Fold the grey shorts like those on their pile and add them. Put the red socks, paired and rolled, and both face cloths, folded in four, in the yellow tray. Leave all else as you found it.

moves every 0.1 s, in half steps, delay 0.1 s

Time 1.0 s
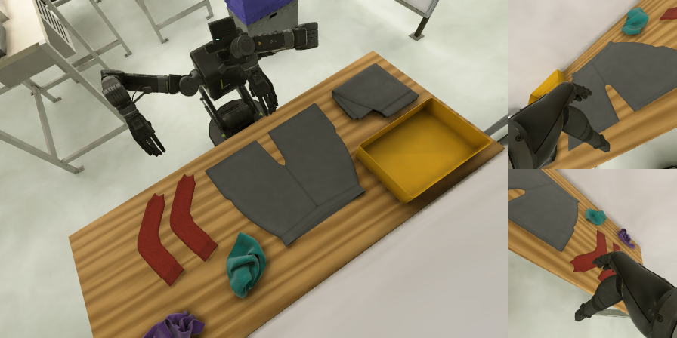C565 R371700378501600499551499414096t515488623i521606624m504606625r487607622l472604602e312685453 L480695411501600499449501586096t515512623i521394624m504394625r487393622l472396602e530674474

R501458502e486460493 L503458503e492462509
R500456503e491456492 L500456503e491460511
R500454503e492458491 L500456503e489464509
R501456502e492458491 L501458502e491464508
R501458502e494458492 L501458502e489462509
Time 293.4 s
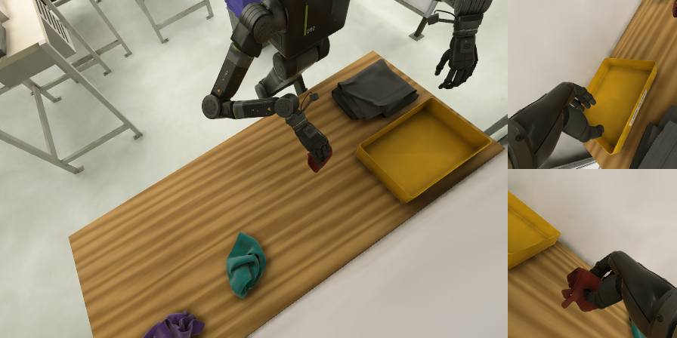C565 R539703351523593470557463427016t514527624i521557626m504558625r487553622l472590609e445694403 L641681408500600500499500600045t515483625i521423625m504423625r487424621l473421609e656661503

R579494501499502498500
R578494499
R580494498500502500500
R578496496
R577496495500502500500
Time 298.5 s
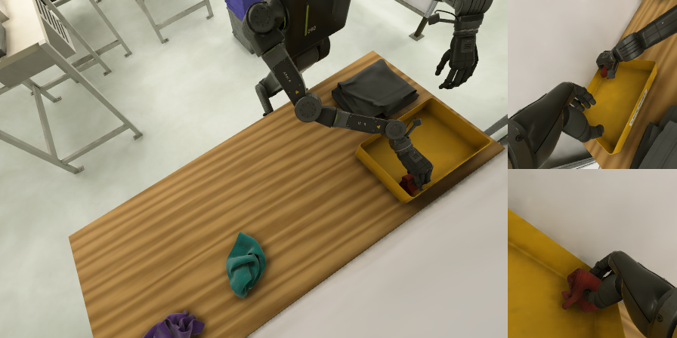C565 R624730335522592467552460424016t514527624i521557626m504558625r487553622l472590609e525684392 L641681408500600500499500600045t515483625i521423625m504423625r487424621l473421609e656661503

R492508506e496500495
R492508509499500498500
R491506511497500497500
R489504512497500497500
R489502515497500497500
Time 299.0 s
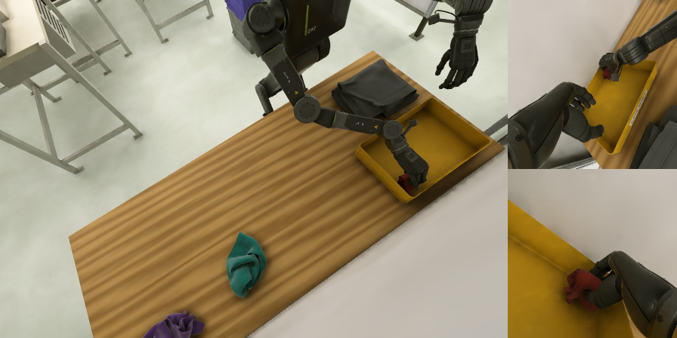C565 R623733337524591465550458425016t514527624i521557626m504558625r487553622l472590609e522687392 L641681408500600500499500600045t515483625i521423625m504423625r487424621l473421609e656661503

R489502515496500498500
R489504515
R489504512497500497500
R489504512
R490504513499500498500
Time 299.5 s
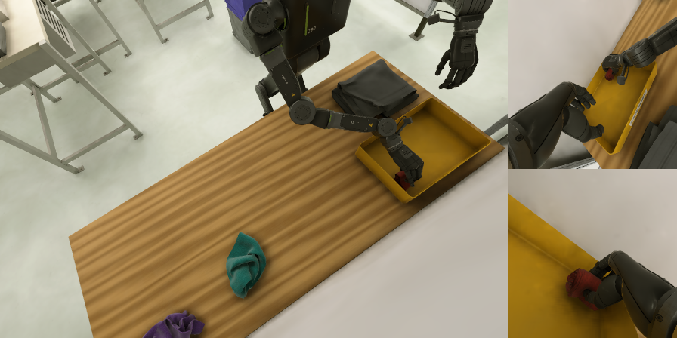C565 R621734340525589463550455426016t514527624i521557626m504558625r487553622l472590609e519690393 L641681408500600500499500600045t515483625i521423625m504423625r487424621l473421609e656661503

R490504513
R490504513497500500500
R489504512
R489504512
R491506511
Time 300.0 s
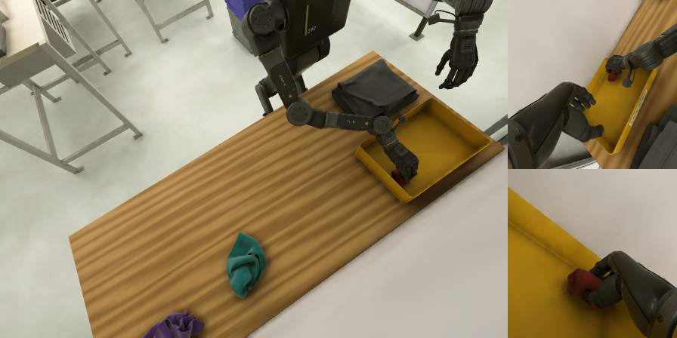C565 R619736343526589461550454427016t514527624i521557626m504558625r487553622l472590609e516692394 L641681408500600500499500600045t515483625i521423625m504423625r487424621l473421609e656661503

R492508509
R492508509503500500500
R494510508504500502500
R495510507
R497506505501500502500
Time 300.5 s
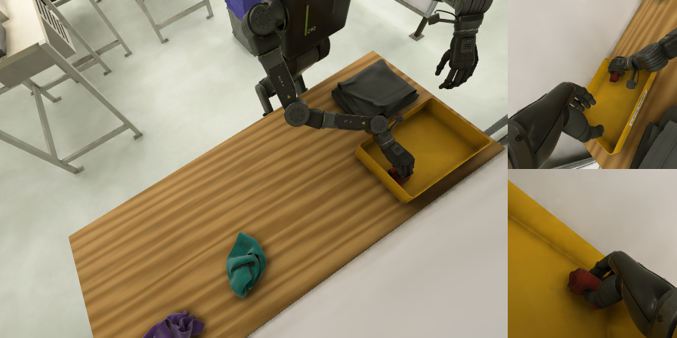C565 R617739346525589463550455426016t514527624i521557626m504558625r487553622l472590609e515694395 L641681408500600500499500600045t515483625i521423625m504423625r487424621l473421609e656661503

hold
hold
Rt502512498
R497498500502502499500
hold
Rm500497499
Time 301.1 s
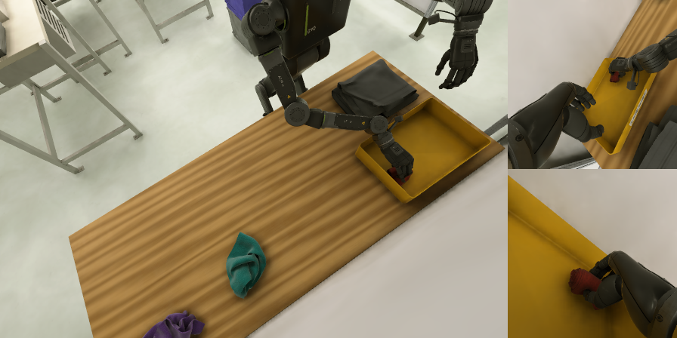C565 R617739346524590463550456425016t514527624i521557626m504558625r487554622l472590609e515694395 L641681408500600500499500600045t515483625i521423625m504423625r487424621l473421609e656661503

R497500500500500500500i499492498m500496499
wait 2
Rt502506499i500500499m500504500r500504500
Rt501494500i500514500m500516501r498520502l501495501
Rt501486500i500523500m500520500r500525500l501495500
Rt501485500i500519499m501516499r501523499l501496500
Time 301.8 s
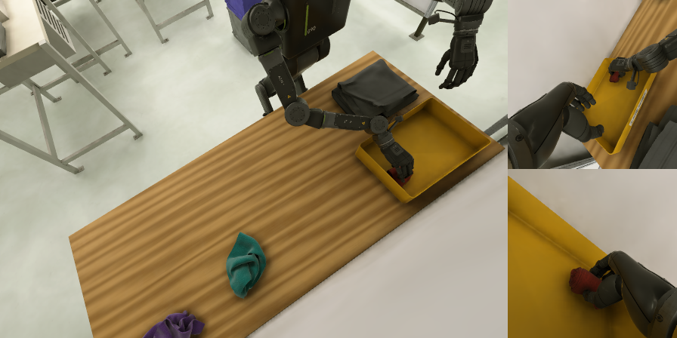C565 R617740346524590463550456425042t515517625i521574626m504574626r486574623l472585610e515694395 L641681408500600500499500600045t515483625i521423625m504423625r487424621l473421609e656661503

Rt501489499i500516498m501512499r500512499l500501499
Rt500496500i500506499r501506499l501500500
Ri500502500m500503500l500499500
Rl500499500
hold
R500498500
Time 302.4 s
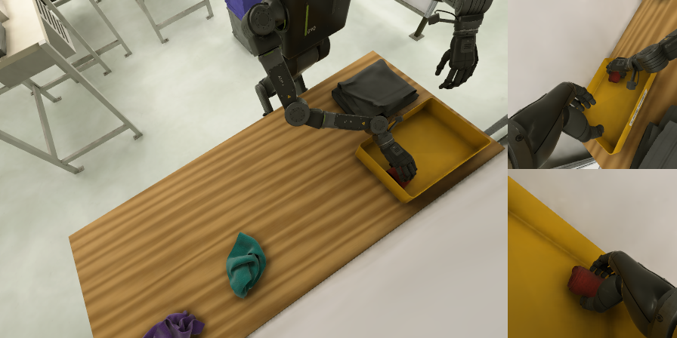C565 R617740346524590463550456425056t515511625i521583625m504582625r488583622l472585609e515694395 L641681408500600500499500600045t515483625i521423625m504423625r487424621l473421609e656661503

hold
R499498498
Rt501500500
R499498498
R500496497
R499496496
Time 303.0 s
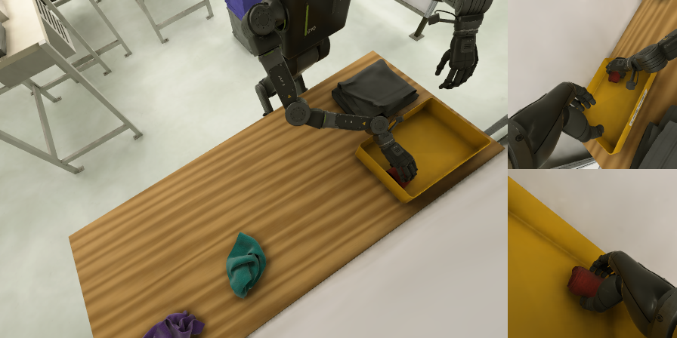C565 R618739345524590463550456425056t515511625i521583625m504582625r488583622l472585609e516693395 L641681408500600500499500600045t515483625i521423625m504423625r487424621l473421609e656661503

R499494496
R502494496
R502494496
R500494497
R499496498
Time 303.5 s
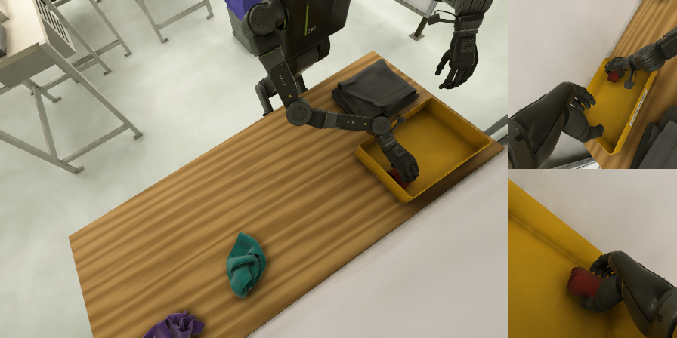C565 R618739344524590463550456425056t515511625i521582625m504582625r488583622l472585609e517693395 L641681408500600500499500600045t515483625i521423625m504423625r487424621l473421609e656661503

hold
hold
R500498497
R503498492
R504496489
R505496490
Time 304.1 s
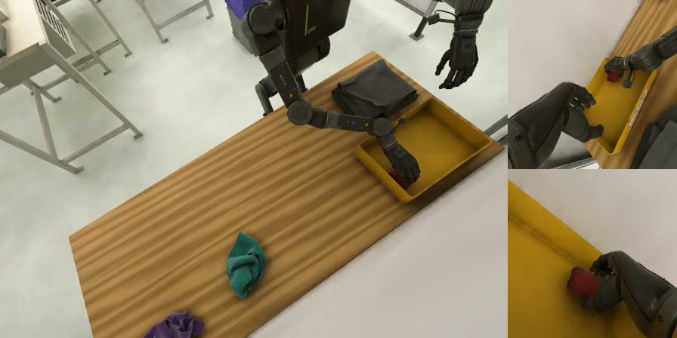C565 R619739343524590463550456425056t515511625i521582625m504582625r488583622l472585609e518692394 L641681408500600500499500600045t515483625i521423625m504423625r487424621l473421609e656661503

R505496490
R503496492
R502498490
R502498490
R505498490
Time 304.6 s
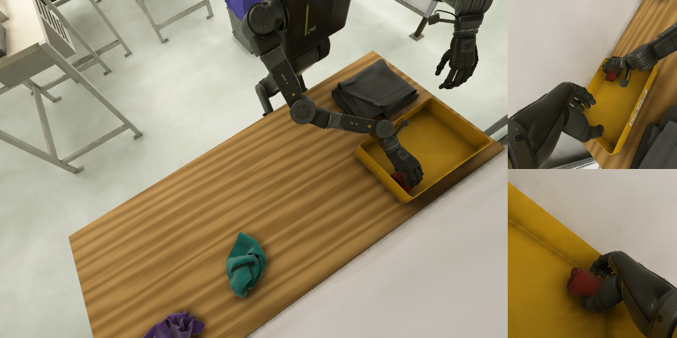C565 R621739340524590464550456425056t515511625i521582625m504582625r488583622l472585609e521690394 L641681408500600500499500600045t515483625i521423625m504423625r487424621l473421609e656661503

R503494492e510486494
R497478503
R489462512
R486456517501500502500
R485454516505500503500
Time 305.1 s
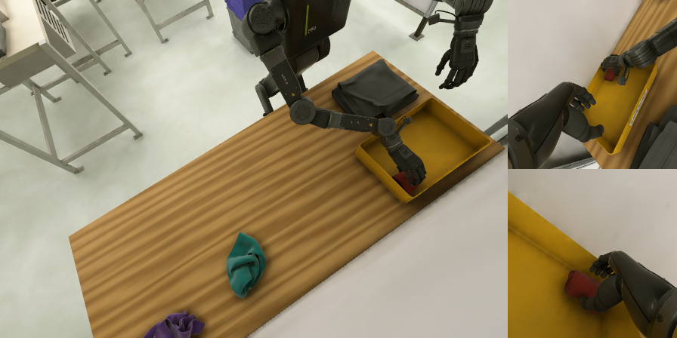C565 R620732341524590464550456425056t515511625i521582625m504582625r488583622l472585609e518689392 L641681408500600500499500600045t515483625i521423625m504423625r487424621l473421609e656661503

R487452516510500505500
R488452513509500508500
R486454514509500508500
R485454513511500507500
R485452513512498508500e496480480
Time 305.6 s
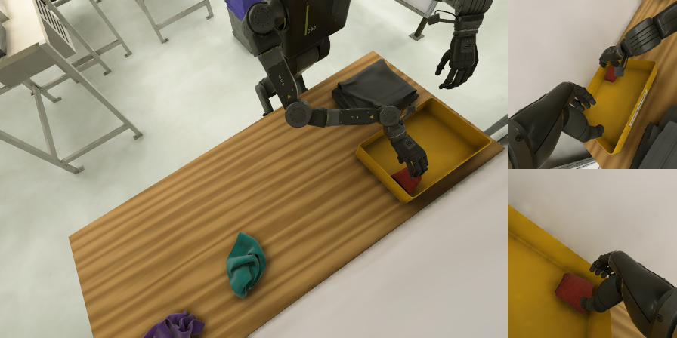C565 R617719346518595473553468421056t515511625i521582625m504582625r488583622l472585609e515687388 L641681408500600500499500600045t515483625i521423625m504423625r487424621l473421609e656661503

R485452513512498508500e497478479
R483454511512500508500e500480482
R482454510512500508500
R482452510512500508500
R482456510511500507500
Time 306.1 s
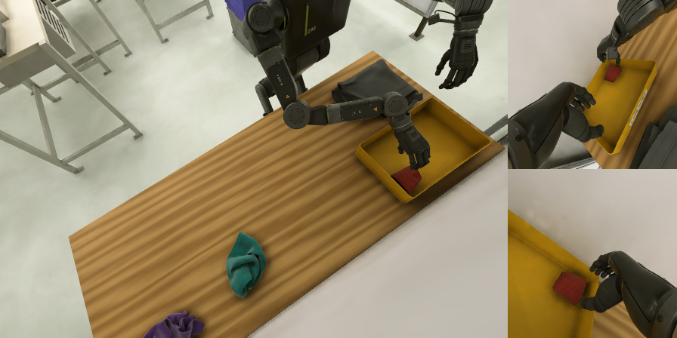C565 R612707349511598484555480419056t515511625i521582625m504582625r488583622l472585609e515682383 L641681408500600500499500600045t515483625i521423625m504423625r487424621l473421609e657661503

R488472505
R494488502501500502500
hold
R498498501
hold
B500498500
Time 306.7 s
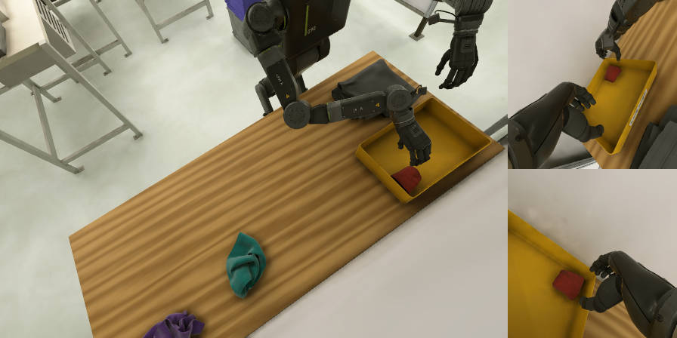C565 R611705350510598485555482419056t515511625i521582625m504582625r488583622l472585609e515680382 L641681408500600500499500600045t515483625i521423625m504423625r487424621l473421609e656661503

B500494500
B499488500
B498481500
B498475500
B497470500
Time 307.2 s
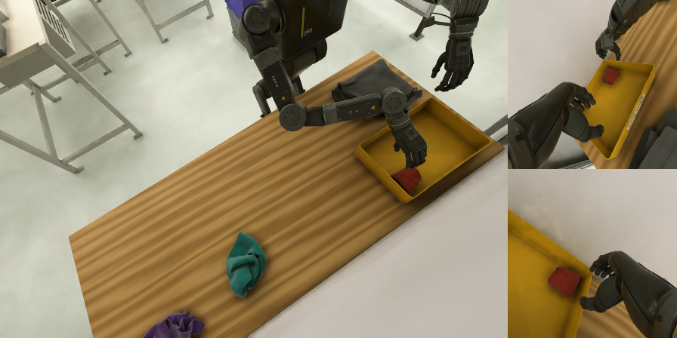C565 R603705345510598485555482419056t515511625i521582625m504582625r488583622l472585609e508680378 L632681404500600500499500600045t515483625i521423625m504423625r487424621l473421609e649661499

B497464500
B496459499
B496454499
B496449500
B495445500
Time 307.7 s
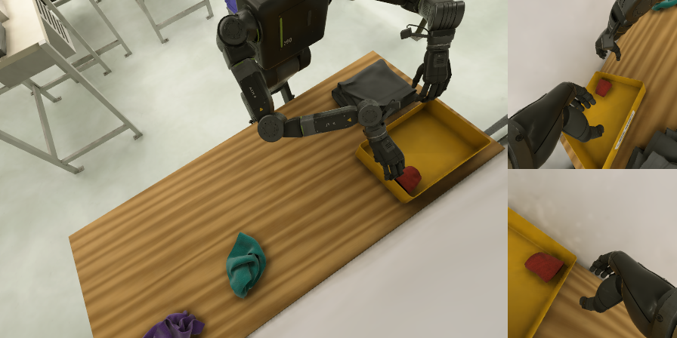C565 R581705334510598485555482419056t515511625i521582625m504582625r488583622l472585609e487680367 L610681392500600500499500600045t515483625i521423625m504423625r487424621l473421609e629661488

B494442500
B494438499
B495435499
B494433500
B494431500
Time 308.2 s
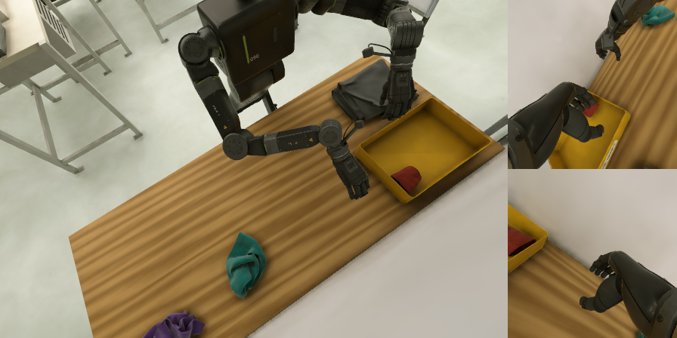C565 R552705319510598485555482418056t515511625i521582625m504582625r488583622l472585609e456680351 L582681377500600500499500600045t515483625i521423625m504423625r487424621l473421609e598661472

B494429499
B494428499
B493428500
B493429500
B494430499
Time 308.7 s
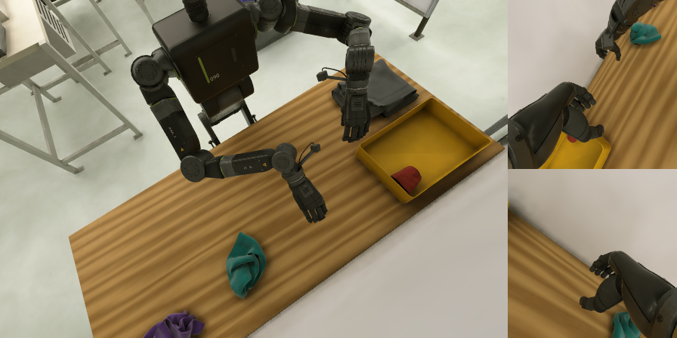C565 R513705299510598485555482418056t515511625i521582625m504582625r488583622l472585609e421680333 L542681357500600500500500600045t515483625i521423625m504423625r487424621l473421609e562661454

B494430499
B494432500
B494434500
B495437500
B495440500
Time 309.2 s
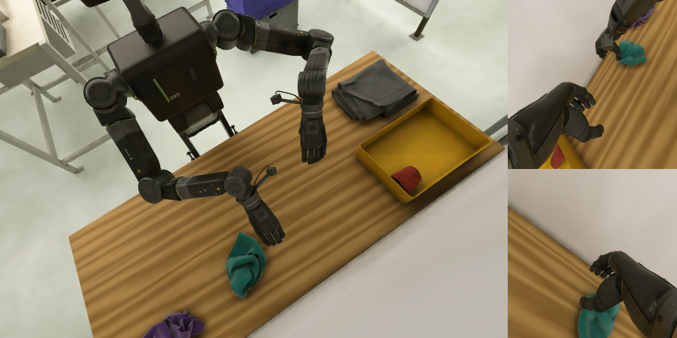C565 R480705282510598485555482418056t515511625i521582625m504582625r488583622l472585609e387680316 L510681340500600500500500600045t515483625i521423625m504423625r487424621l473421609e529661437

B495444499
B495448499
B496453500
B496457500
B496462500
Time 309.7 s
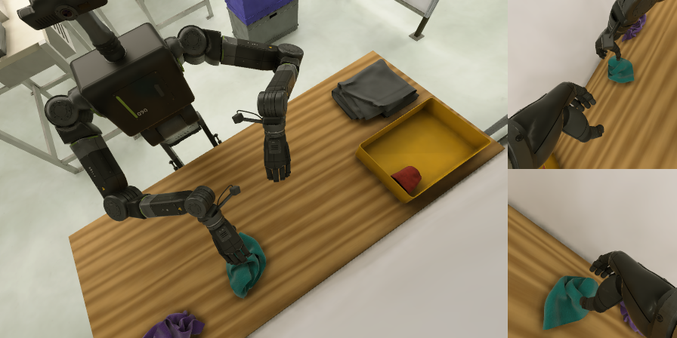C565 R458705270510598485555482418056t515511625i521582625m504582625r488583622l472585609e363680303 L488681328500600500500500600045t515483625i521423625m504423625r487424621l473421609e504661424

B497468500
B498473500
B498479500
B499486500
B499491500
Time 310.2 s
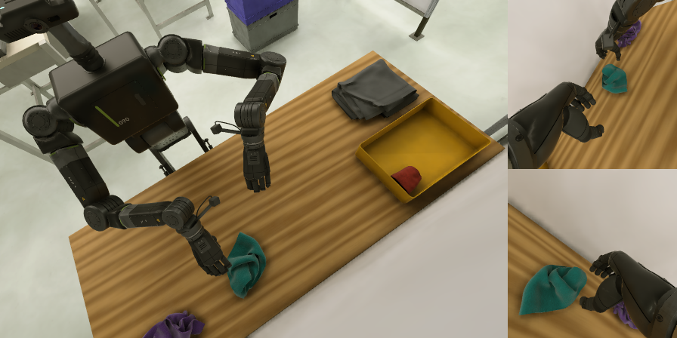C565 R446705264510598485555482418056t515511625i521582625m504582625r488583622l472585609e350680297 L475681322500600500500500600045t515483625i521423625m504423625r487424621l473421609e492661418

hold
hold
hold
hold
hold
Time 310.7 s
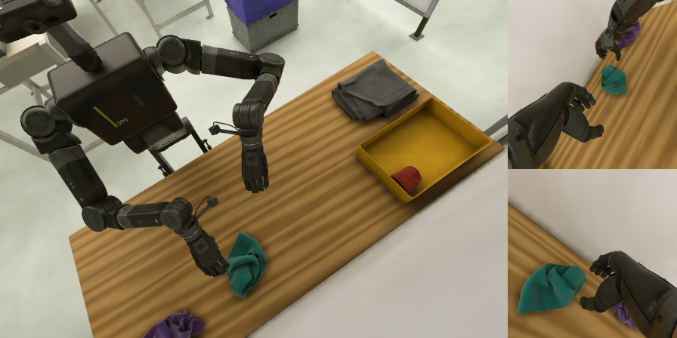C565 R446705264510598485555482418056t515511625i521582625m504582625r488583622l472585609e350680297 L475681322500600500500500600045t515483625i521423625m504423625r487424621l473421609e491661418

hold
R457490492509500495500t500496500i500504500m500504500r500504500l500504500 L485520476500508500500t500503500i500496500m500496500r500496500l500496500
R419480485518500490500t500490500i500510500m500510500r500509500l500506499 L474544454500516500500
R401478479522500486500t500489500i500511500m500511500r500511500l501507499 L469556445502518499500t500503500i500497500
R399480483522500486500m500508500 L469556445499518498500
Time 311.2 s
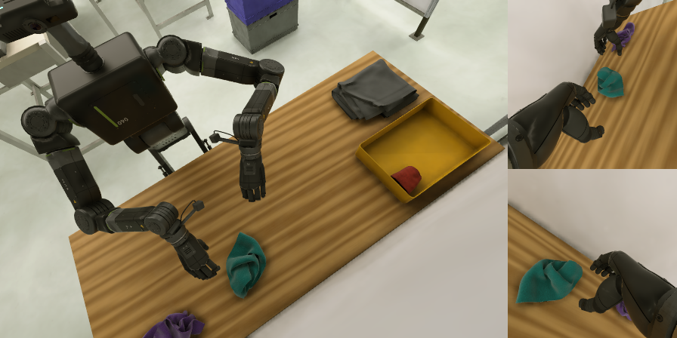C565 R429702261517598498554488416076t515502625i521593625m504592625r488593622l473592608e336683294 L470691312500600500511500599051t515486625i521420625m504420625r487420621l472418609e489666410

R401482492522500486500l500503499 L473556450499518498500r500499500
R402482496524500488500l499503499e403502494 L475558455500518500500
R402482499524500488500 L475562455500518500500
R402484502522500486500 L475562455499518498500
R401488508521498482500 L475564455499518498500
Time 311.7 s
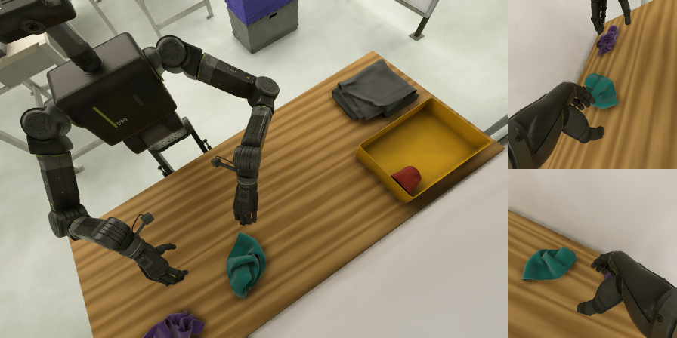C565 R407698261528595515553498415080t515499625i521594625m504594625r488595622l472596607e309685294 L464706301500600501526499596052t515487625i521420625m504420625r487419621l472417609e483673398

R400490512519498476500 L476564457498516501500
R401492519519500473500 L476566460498516501500
R403492525519500473500 L476566463499514498500
R407494529518500474500 L479568466499514498500
R414494531516500476500 L484566469499514498500
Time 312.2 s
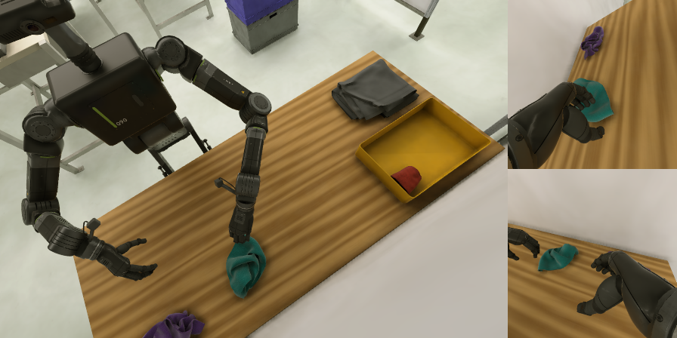C565 R381696267550581531553500415080t515499625i521594625m504594625r488595622l472596607e277683307 L458725289500600501540499592052t515487625i521420625m504420625r487419621l472417609e475680387

R447496521 L491542484
R485498507505500496500 L497510497
L504498502
R504498502
L501500502498500501500
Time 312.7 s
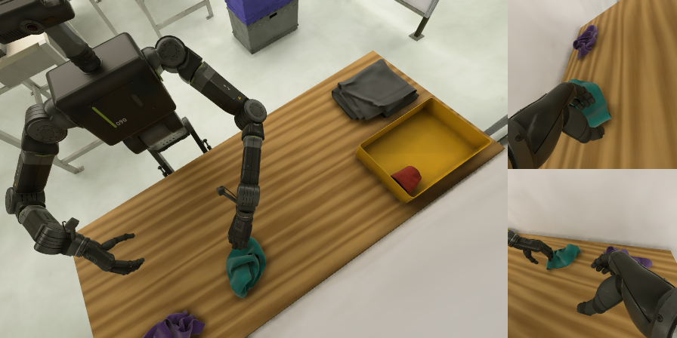C565 R375695270555576534553500415080t515499625i521594625m504594625r488595622l472596607e269680312 L457731287501600500543500590052t515487625i521420625m504420625r487419621l472417609e473681385

L498510501
L498522501497500503500
L498528501494500502500
L500528500
L500526500496500501500
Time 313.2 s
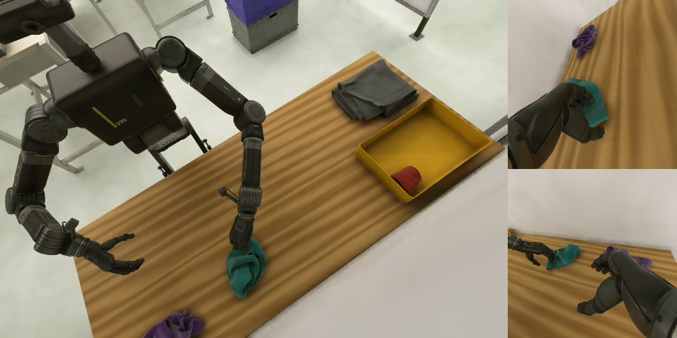C565 R374695270555576535553501415080t515499625i521594625m504594625r488595622l472596607e269680312 L457736286499600497544503590052t515487625i521420625m504420625r487419621l472417609e471684385

L500528500494500502500
L500528500
L500526500497500503500
L498516501
hold
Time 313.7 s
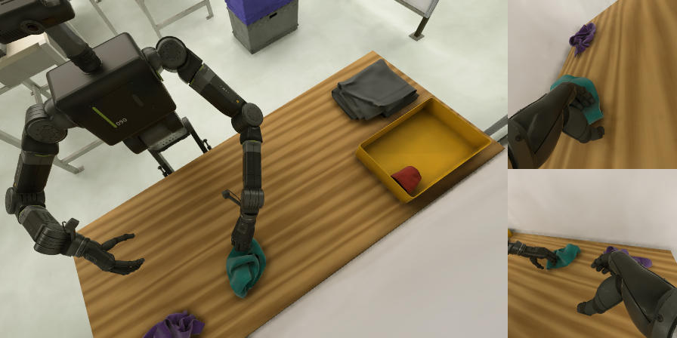C565 R374695270555576535553501415080t515499625i521594625m504594625r488595622l472596607e269680311 L456744286497600495543506590052t515487625i521420625m504420625r487419621l472417609e468687386

hold
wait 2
L503498503
L504498505
hold
hold
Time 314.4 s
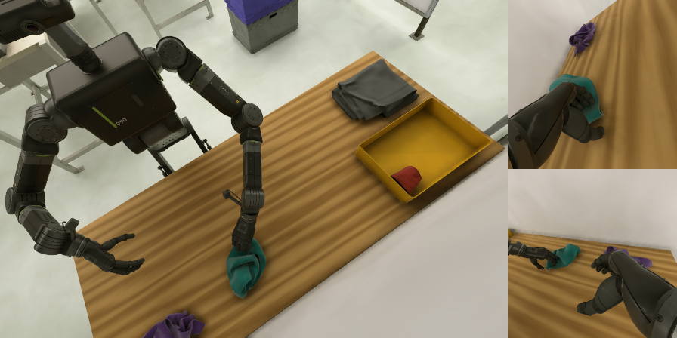C565 R374695270555576535553501415080t515499625i521594625m504594625r488595622l472596607e269680311 L457744286497600494543506590052t515487625i521420625m504420625r487419621l472417609e468687386

hold
Lt500495500i500505500m500505500r500505500l500504500
hold
Lt500495500i500505500r500505500l500504500
Lt500496500i500505500m500504500r500505500l500504500
Lt500496500i500505500m500504501r500505500l500504500
Lt500496500i500505500m500504501r500505500l500504500
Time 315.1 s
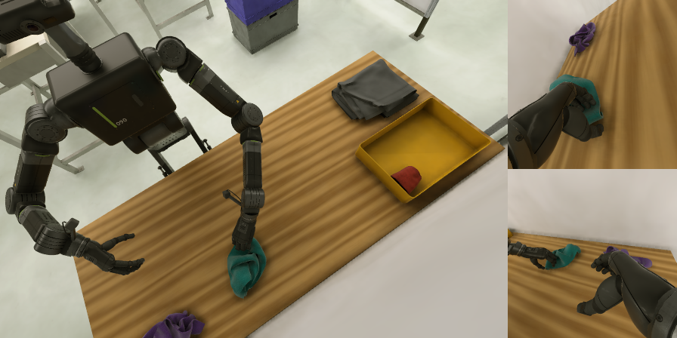C565 R374695270555576535553501415080t515499625i521594625m504594625r488595622l472596607e269680311 L457744286497600494543506590038t515480625i521428626m504426625r487427621l472424609e468687386

Lt500495500i500506500m500505500r500505500l500505500
Lt500495500i500506500m500506500r500505500l500505500
Lt500495500i500506500m500506500r500505500l500505500
Lt500495500i500506500m500505500r500505500l500505500
Lt500495500i500506500m500506500r500505500l500505500
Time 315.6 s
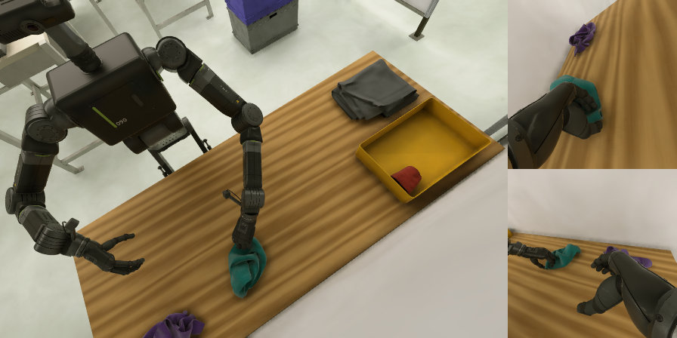C565 R374695270555576535553501415080t515499625i521594625m504594625r488595622l472596607e269680311 L457744286497600494543506590024t515474625i521436626m504434626r487434621l472431609e468687386

Lt500495500i500506500m500506500r500505500l500505500
Lt500495500i500506500m500506500r500505500l500506500
L501498502t500495500i500506500m500506500r500505500l500506500
Lt500494500i500507500m500506500r500505500l500506500
Lt500494499i500507499m500506499r500505500l500506500
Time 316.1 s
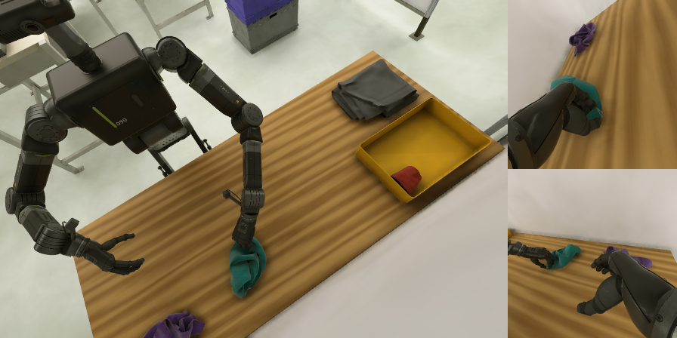C565 R374695270555576535553501415080t515499625i521594625m504594625r488595622l472596607e269680311 L457744286497600494543506590010t515468625i521443626m504442626r487442622l472439609e468687386

Lt500492499i500509498m500507499r500505500l500506500
Lt500496499i500506498m500507499r500505500l501506500
Li500504499r500505500l501506500
Lt500493499i499504499m500503499r500506500l500505500
Lt501483495i499509497m500503497
